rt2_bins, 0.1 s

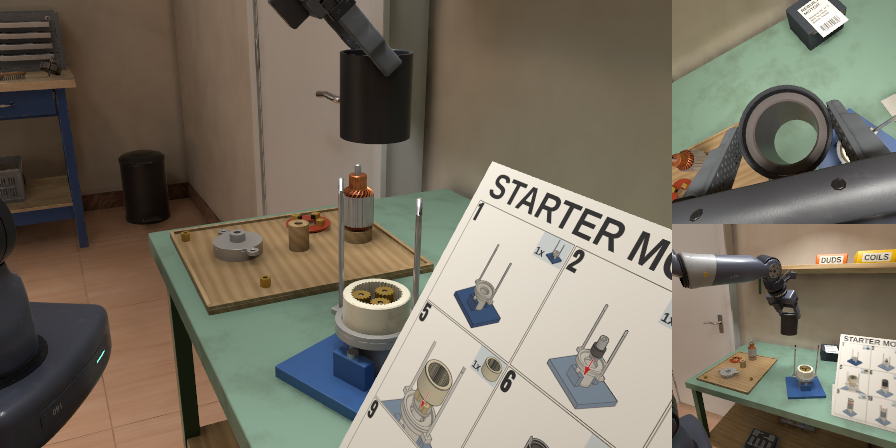R 557 25 324, 64 19 -74, 27 -96 0, 76. Camera 577 -656 394, -9 93 -35, 100 9 -1

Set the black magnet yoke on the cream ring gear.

0 129 110 125 128 130 115 103
